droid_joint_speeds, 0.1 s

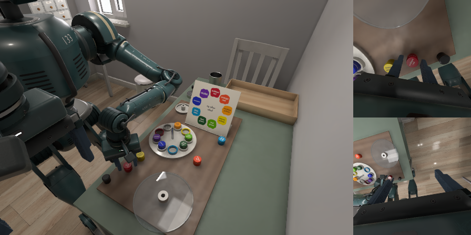R joints 116 47 -91 98 -69 105 -126, 438 -220 338, 0 0 -100, 0 -100 0, 110. L joints 61 15 -85 111 63 -97 52, 322 -10 38, 0 0 -100, -65 -76 0, 43. Torso joints 369. Base. Camera 653 -244 566, -38 67 -64, 87 49 0

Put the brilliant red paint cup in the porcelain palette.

[0.00, 0.00, 0.00, 0.00, 0.00, 0.00, 0.00, 0.00, -0.03, 0.01, -0.03, -0.02, -0.04, 0.04, -0.02, 0.60, 0.000, 0.000, 0.000, 0.00]
